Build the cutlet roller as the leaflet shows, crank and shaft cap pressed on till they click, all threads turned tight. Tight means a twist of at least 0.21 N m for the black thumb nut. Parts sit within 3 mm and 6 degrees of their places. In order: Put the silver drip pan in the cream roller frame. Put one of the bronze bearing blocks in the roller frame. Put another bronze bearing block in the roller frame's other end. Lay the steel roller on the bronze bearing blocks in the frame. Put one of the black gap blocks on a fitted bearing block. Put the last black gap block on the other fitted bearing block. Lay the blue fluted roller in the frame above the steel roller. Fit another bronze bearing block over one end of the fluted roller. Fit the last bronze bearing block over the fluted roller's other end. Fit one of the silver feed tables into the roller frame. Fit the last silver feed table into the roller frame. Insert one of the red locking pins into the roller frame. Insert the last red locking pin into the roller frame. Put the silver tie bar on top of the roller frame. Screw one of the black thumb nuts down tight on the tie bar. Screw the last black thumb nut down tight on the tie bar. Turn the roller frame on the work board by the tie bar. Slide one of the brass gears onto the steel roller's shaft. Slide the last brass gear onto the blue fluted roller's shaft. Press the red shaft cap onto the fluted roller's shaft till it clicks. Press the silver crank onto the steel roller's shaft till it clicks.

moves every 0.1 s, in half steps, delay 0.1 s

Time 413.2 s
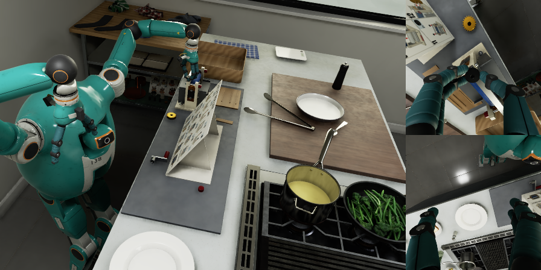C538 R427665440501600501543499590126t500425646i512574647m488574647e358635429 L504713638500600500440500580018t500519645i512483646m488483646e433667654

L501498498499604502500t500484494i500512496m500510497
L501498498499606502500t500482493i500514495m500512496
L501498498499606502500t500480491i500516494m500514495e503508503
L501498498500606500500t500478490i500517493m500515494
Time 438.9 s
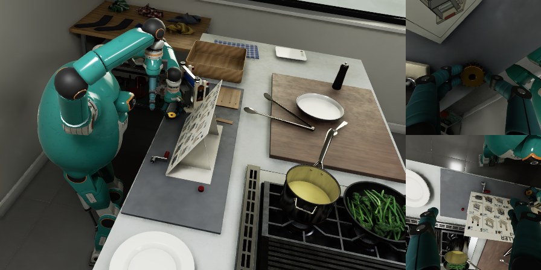C538 R474665515500600501492499600126t500425646i512574647m488574647e419634471 L487758617501600500421501439037t500526644i512474645m488472646e462698686

L500494500
L500484500m500521494
L501466503t500479493i500515496m500519495
L500448504500498500500t500485496i500510498m500514497
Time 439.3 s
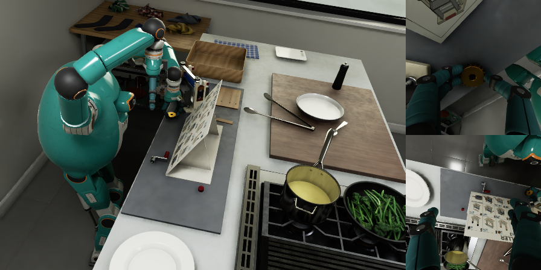C538 R474665515500600501492499600126t500425646i512574647m488574647e419634471 L487757617501600500421501439036t500526644i512475645m488473646e462698686

L500428511500494500500t500484496i500511498
L500416517498488499500t500482495i500513497m500517496e483450513
L501416522494476498500t500481493i500514496m500518495e473450522
L501426526490464498500t500481493m500517495e464458529
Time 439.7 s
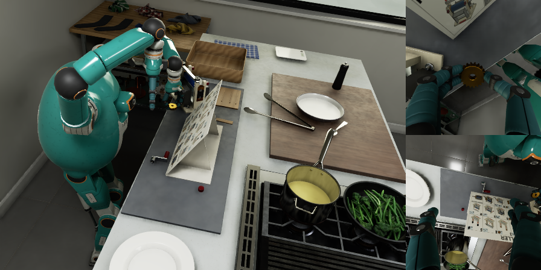C538 R474665515500600501492499600126t500425646i512574647m488574647e419634471 L487742619501600500424501435036t500526645i512475646m488472646e460690688

L499440532485452499500t500483495i500512497m500515496
L501450532482442498500t500485495i500511497
L500462534482438498500t500486495i500510497m500514496
L500468534481438499500t500486496m500513497
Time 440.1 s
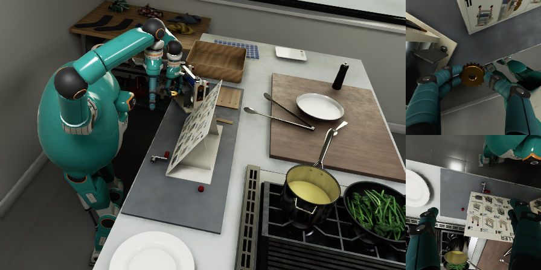C538 R474665515500600501492499600126t500425646i512574647m488574647e419634471 L487728625505599490450494414036t500526645i512475646m488472646e450682696

L500470534480438503500t500487496i500509498
L498474533479440505500
L498476533478440507500
L500476534476440508500
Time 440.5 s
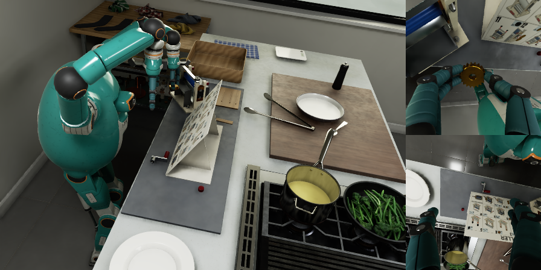C538 R474665515500600501492499600126t500425646i512574647m488574647e419634471 L487722632511597478494479402036t500527645i512474646m488472647e438680703

L501474532475440510500
L501476532475442510500
L501476532474444512500
L498476533473444516500
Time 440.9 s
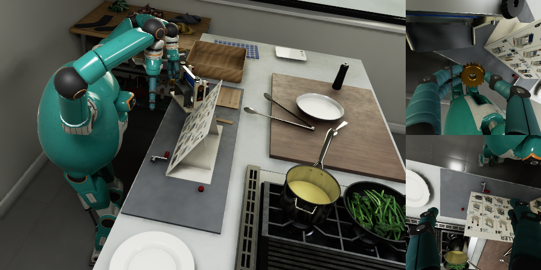C538 R474665515500600501492499600126t500425646i512574647m488574647e419634471 L488717639517593467538463415036t500527645i512474646m488472647e425677708

L498474533472444517500
L500476534472444517500
L500476534472446519500
L498476533471448521500
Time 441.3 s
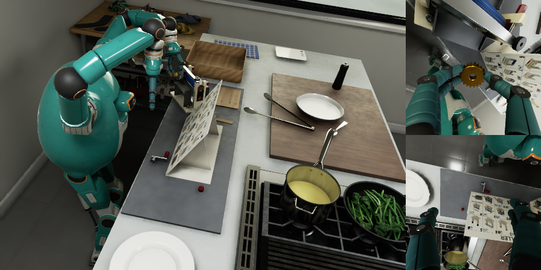C538 R474665515500600501492499600126t500425646i512574647m488574647e419634471 L488711646523587456573455448036t500527645i512474646m488472647e413675711

L498476533468448522500
L500476534468448524500
L500478534467450526500
L499478532466452528500
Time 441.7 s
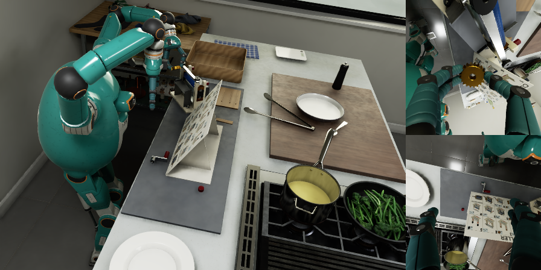C538 R474665515500600501492499600126t500425646i512574647m488574647e419634471 L488706653528579446592462492036t500527645i512474646m488472647e403672711

L499476532466454530500
L500476530468458529500
L501486520480474518500
hold
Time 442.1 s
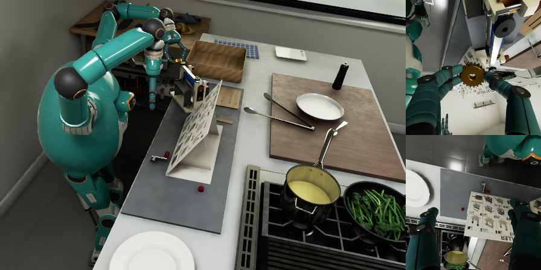C538 R474665515500600501492499600126t500425646i512574647m488574647e419634471 L488701659532571437594486532036t500527645i512474646m488472647e397670710

L500500500
hold
L499498502497498501500
L499490515484482513500
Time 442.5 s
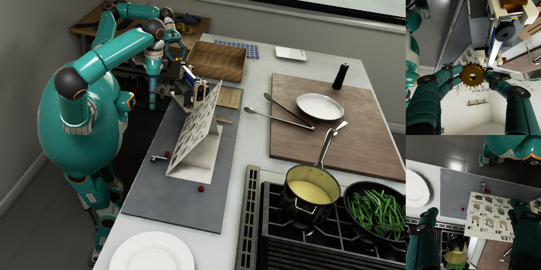C538 R474665515500600501492499600126t500425646i512574647m488574647e419634471 L488700660532570436593489535036t500527645i512474646m488472647e396670710

L499484527471466526500
L499484532464460534500
L501490532462460535500
L501494532461462537500
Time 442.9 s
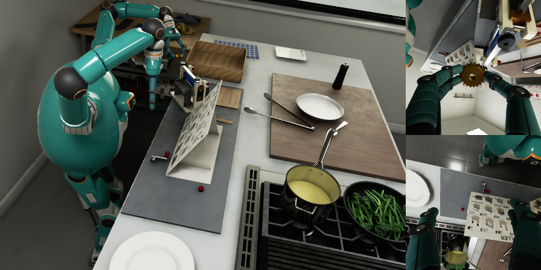C538 R474665515500600501492499600126t500425646i512574647m488574647e419634471 L487697665535563431584512553036t500527645i512474646m488472647e393669710

L498498533460464539500e491506501
L498502533460466539500
L499500532460468539500
L501502532461470541500
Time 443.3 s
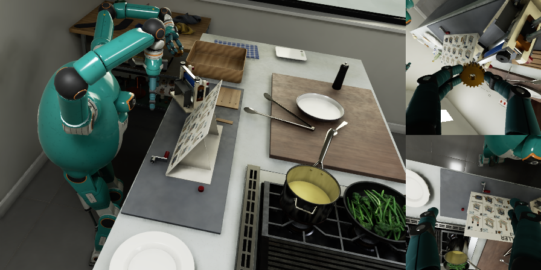C538 R474665515500600501492499600126t500425646i512574647m488574647e419634471 L488697672539552424558551564036t500527645i512474646m488472647e391669709

L499502532459472542500
L499506532459474542500
L501508532459474542500
L502514530458476544500
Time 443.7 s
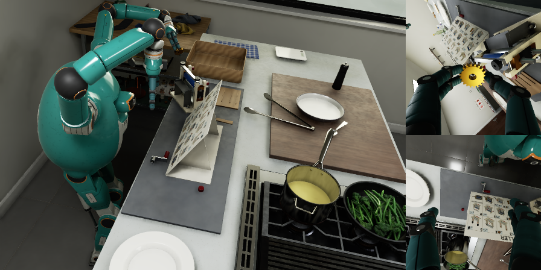C538 R474665515500600501492499600126t500425646i512574647m488574647e419634471 L488697679541540418524582552036t500527645i512475646m488472647e391670710

L499520532458478544500
L499530532457482546500
L499538532457484546500
L500548530456486545500
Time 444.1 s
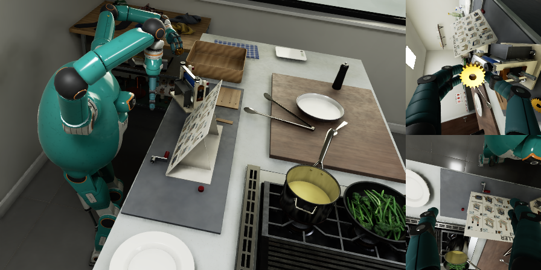C538 R474665515500600501492499600126t500425646i512574647m488574647e419634471 L488701686544527414487596524036t500527645i512475646m488473647e394671710

L499556532457486546500
L499568532457488548500
L500578530457492546500
L500590530458494544500
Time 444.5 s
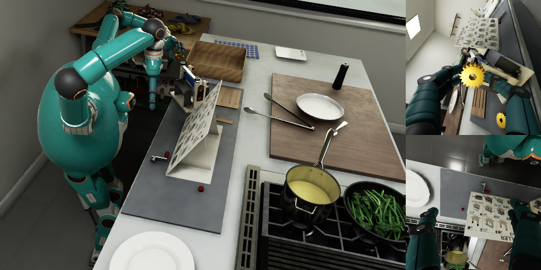C538 R474665515500600501492499600126t500425646i512574647m488574647e419634471 L488713693545514412453588490036t500527645i512475646m488473647e400677713

L500594530461494541500
L499590527469496533500
L498582523478498524500
L500560517489500513500
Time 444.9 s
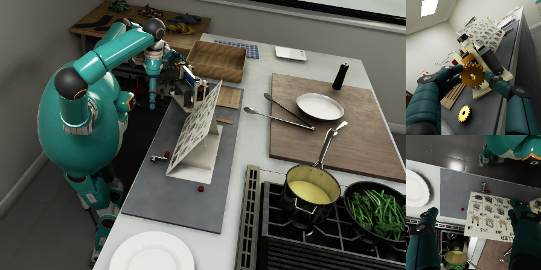C538 R474665515500600501492499600126t500425646i512574647m488574647e419634471 L488732699546502411431563466036t500527645i512475646m488473647e410691714

L500538511494500504500
L500518504
L500506500499500502500
L500500500
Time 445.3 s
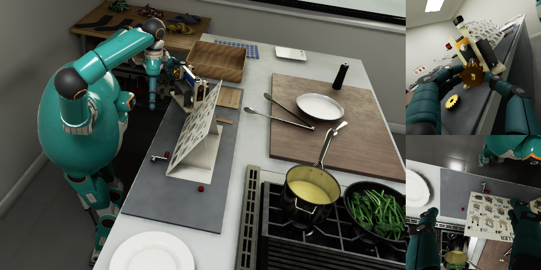C538 R474665515500600501492499600126t500425646i512574647m488574647e419634471 L488742702546500411427557462036t500527645i512475646m488473647e415700714

hold
hold
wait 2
L501496496501496496500
L501494492502494494500
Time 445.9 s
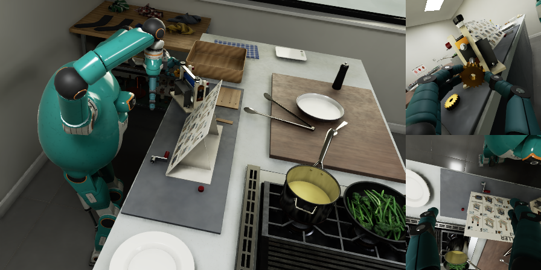C538 R474665515500600501492499600126t500425646i512574647m488574647e419634471 L488742702546500411426556462036t500527645i512475646m488473647e415700714

L503494486502494494500
L504496482500496494500
L507498481e503488499
L509500482
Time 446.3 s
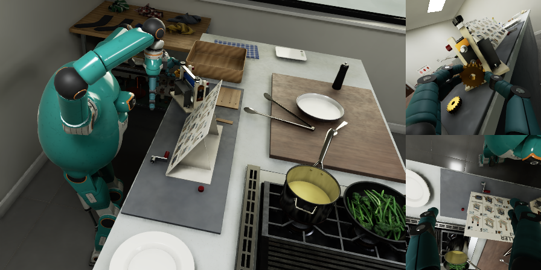C538 R474665515500600501492499600126t500425646i512574647m488574647e419634471 L489741699549499413431560460036t500527645i512475646m488473647e412697715

L513498481
L511498481
L507498486
L505500491
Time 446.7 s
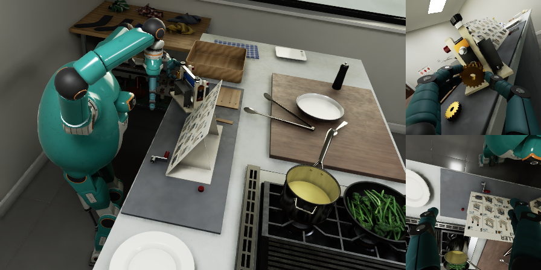C538 R474665515500600501492499600126t500425646i512574647m488574647e419634471 L491741695549498413431560460036t500527645i512475646m488473647e413696714

hold
L501500496
hold
hold
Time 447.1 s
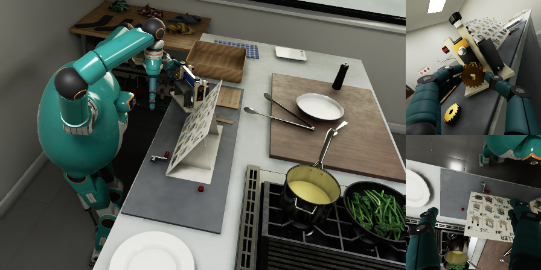C538 R474665515500600501492499600126t500425646i512574647m488574647e419634471 L492741694549498413431560460036t500527645i512475646m488473647e413695714

hold
L501500498
L501500496
L502500494499502502500
L505500493
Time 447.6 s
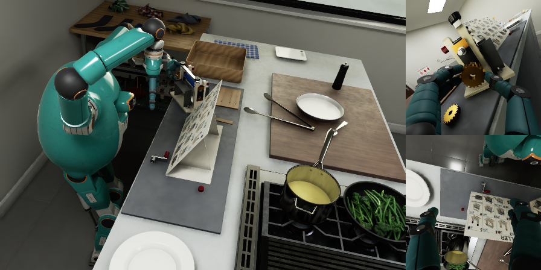C538 R474665515500600501492499600126t500425646i512574647m488574647e419634471 L492741693549498413431560460036t500527645i512475646m488473647e413695714

L506500489
L506498489
L503498492
L501500496
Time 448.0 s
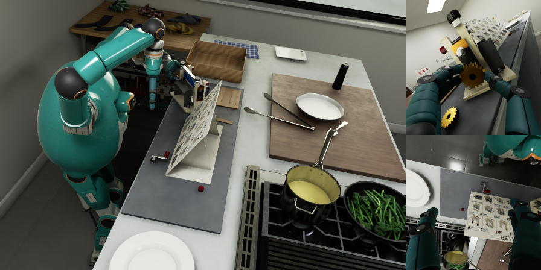C538 R474665515500600501492499600126t500425646i512574647m488574647e419634471 L493741691548499413430559460036t500527645i512475646m488473647e414695714

L501500498
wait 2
L503498497
L505498491
L508500484
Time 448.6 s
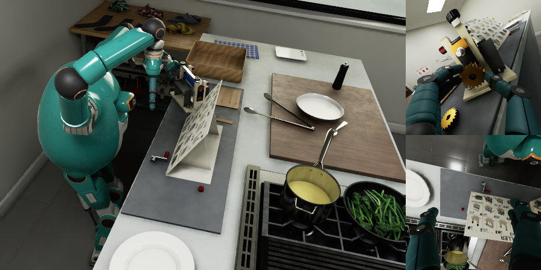C538 R474665515500600501492499600126t500425646i512574647m488574647e419634471 L493741691549499413430559460036t500527645i512475646m488473647e414695714

L510500478
L512498479
L511498483
L507500488
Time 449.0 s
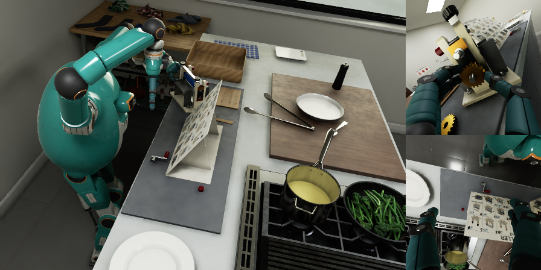C538 R474665515500600501492499600126t500425646i512574647m488574647e419634471 L495741687548498413430559460036t500527645i512475646m488473647e414695714

L503500492
L501500496
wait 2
Lt500494499i500504499m500507499
Lt500500499i500501500m500501500
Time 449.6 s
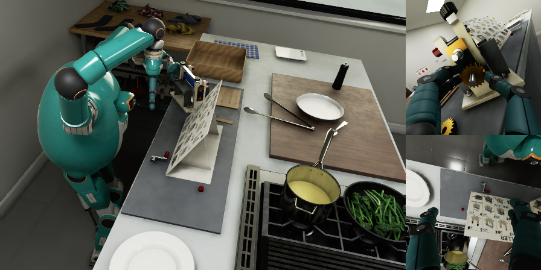C538 R474665515500600501492499600126t500425646i512574647m488574647e419634471 L496741685549499413430559460037t500528645i512475646m488472647e415695714

Lt500501500i500498500m500499500
Lt500502500i500497500m500497500
Lt500503500i500496500m500496500
Lt500506500i500493500m500493500
Lt500506500i500493500m500495500
hold
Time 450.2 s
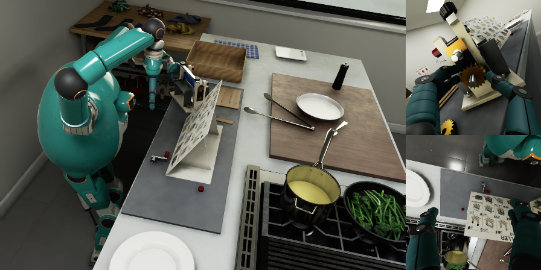C538 R474665515500600501492499600126t500425646i512574647m488574647e419634471 L497741685548498413430559460046t500532645i512470646m488468647e415695714

hold
hold
L497500508
L492500516
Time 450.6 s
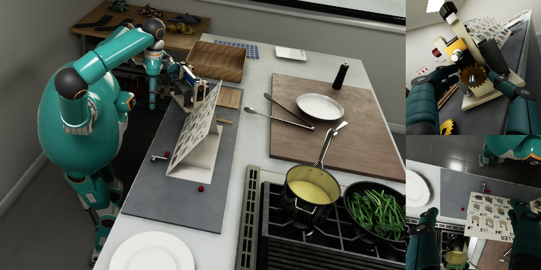C538 R474665515500600501492499600126t500425646i512574647m488574647e419634471 L496741685548498413430559460054t500536645i512465646m488465647e415695714

L483500530
L475500546
L473500550
L479500539
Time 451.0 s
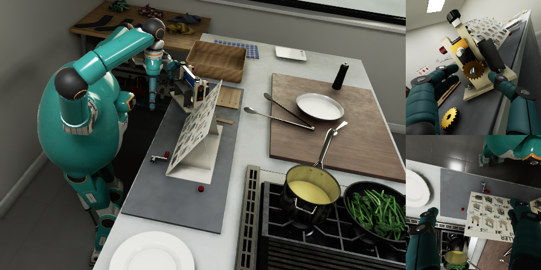C538 R474665515500600501492499600126t500425646i512574647m488574647e419634471 L492741693549499413430559460054t500536645i512465646m488465647e414695714

L488500521
L495500509
hold
hold
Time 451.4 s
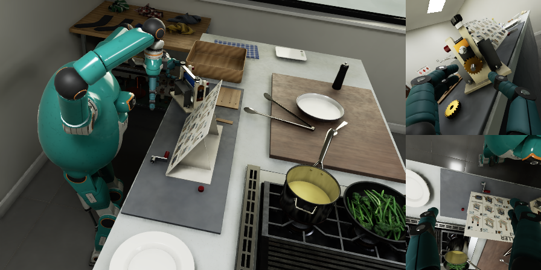C538 R474665515500600501492499600126t500425646i512574647m488574647e419634471 L490741697549499413430559460054t500536645i512465646m488465647e413696714

hold
L504500501504502500500t500501501i500499501m500499500
L508500503511502500500
L514500503521502501500i500499500
L518500502532504501500
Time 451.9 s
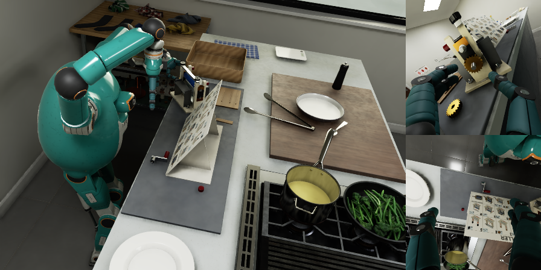C538 R474665515500600501492499600126t500425646i512574647m488574647e419634471 L491741697548503412430561464056t500537646i512464647m488465647e414696714

L522502504540506502500
L525504507544506501500
L529502508546506502500
L530502507548506503500
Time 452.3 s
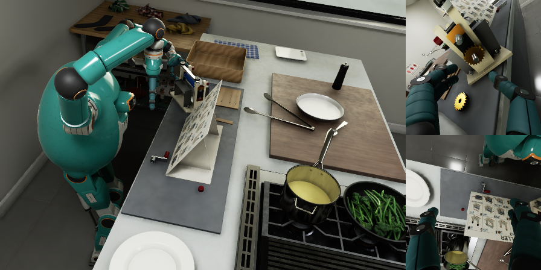C538 R474665515500600501492499600126t500425646i512574647m488574647e419634471 L496742698544530415428568487056t500537646i512464647m488464647e414691714

L528502506548508503500
L528502506545510504500
L530502505545512506500
L530504505545514506500
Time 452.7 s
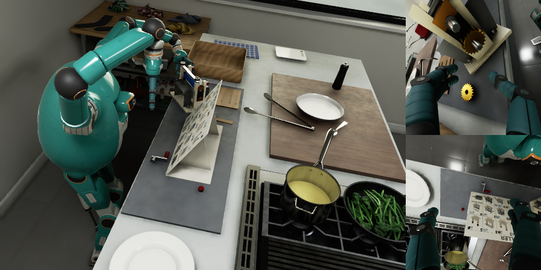C538 R474665515500600501492499600126t500425646i512574647m488574647e419634471 L502743700538558428426566515056t500537646i512464647m488464647e415686713

L528504504545516506500
L528504504544516508500
L528504504544516508500
L530504505543518510500e545484482
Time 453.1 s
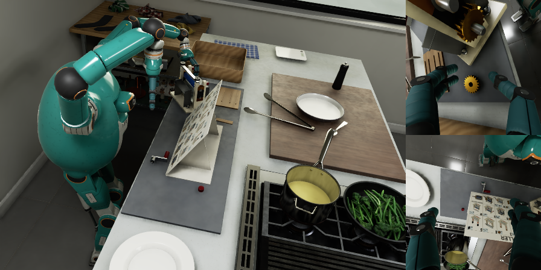C538 R474665515500600501492499600126t500425646i512574647m488574647e419634471 L508745701527581448427553543056t500537646i512464647m488464647e422684711

L530504505543520511500
L530504505542520513500
L528504504541520515500
L528506504539520515500
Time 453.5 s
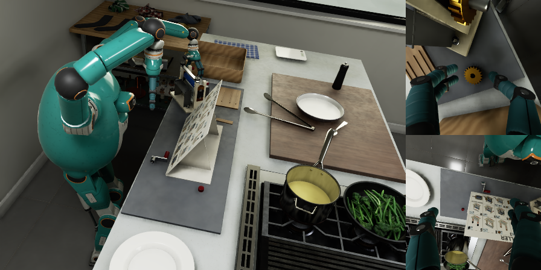C538 R474665515500600501492499600126t500425646i512574647m488574647e419635471 L514746703513595472431529566056t500537646i512464647m488464647e432681707

L526506503536518513500
L521504501530516511500
L515502501521512508500
L508502501513506505500
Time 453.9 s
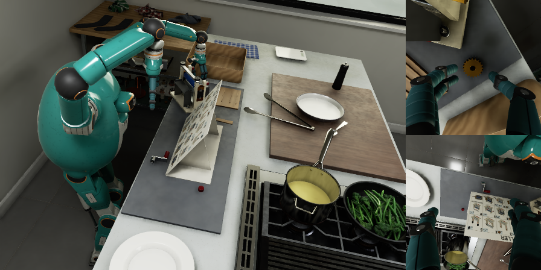C538 R474665515500600501492499600126t500425646i512574647m488574647e419635471 L519747704502600495439505579056t500537646i512464647m488464647e443680700

L506502500508504503500
hold
hold
hold
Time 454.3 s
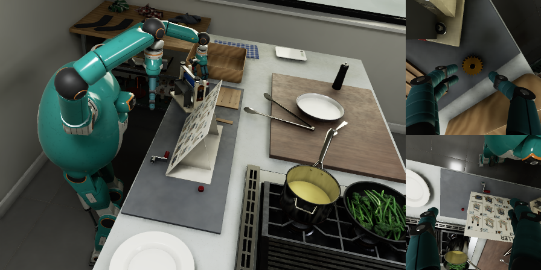C538 R474665515500600501492499600126t500425646i512574647m488574647e419635471 L520747704500600500441500581056t500537646i512464647m488464647e446680698

hold
L498504499
L498508499
L500516500
L501522498
L499526497499502502500
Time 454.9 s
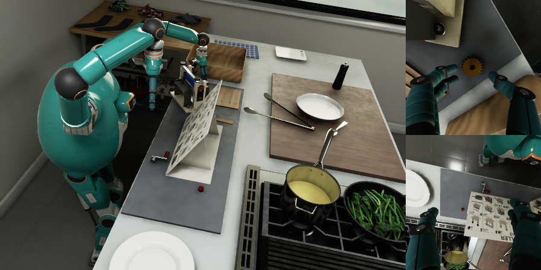C538 R474665515500600501492499600126t500425646i512574647m488574647e419635471 L520749704500600500441500581056t500537646i512464647m488464647e446681699

L499526497
L498524499
L498522499502500501500
L500518500
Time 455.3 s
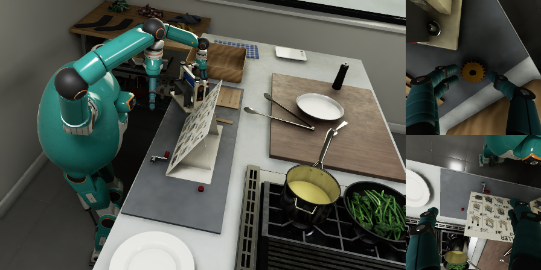C538 R474665515500600501492499600126t500425646i512574647m488574647e419635471 L520755704499600500442500581056t500537646i512464647m488464647e447683699

L500512500
hold
hold
L500504500
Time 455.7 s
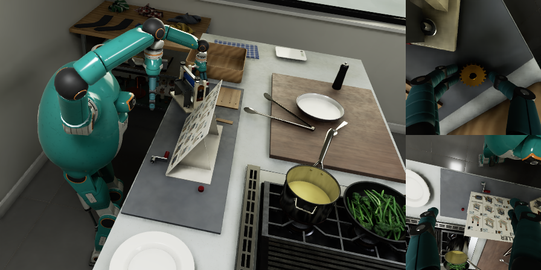C538 R474665515500600501492499600126t500425646i512574647m488574647e419635470 L519757704499600500441499581056t500537646i512464647m488464647e447684699

hold
Lm500499500
hold
Lt500495499i500504500m500504500
Lt500492499i500507500m500506500
Lt500493499i500506500m500505500
Lt500484496i500513498m500513498
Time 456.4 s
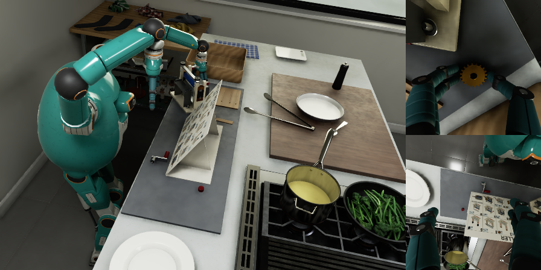C538 R474665515500600501492499600126t500425646i512574647m488574647e419635471 L520757703499600500442500581048t500532645i512467647m488467646e448684699

Lt500476492i500520495m500521495
Lt500477492i500519495m500520495
L499500502t500477491i500521494m500521494
L499496502m500521494
L499488502500500500500
